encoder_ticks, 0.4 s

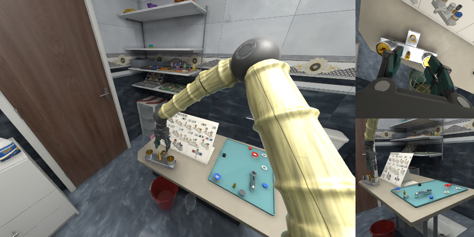R joints 127 1 39 96 -44 -48 79, 727 98 141, 1 1 -100, -36 -93 -1, 63. Torso joints 630. Base. Camera 141 -1 703, 86 0 -51, 0 -100 0
3496,2062,2496,3136,1547,1506,2950,63,630,0,0,2048

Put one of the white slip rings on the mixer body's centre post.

3542,2169,2435,3246,1505,1540,2915,63,630,0,0,2048
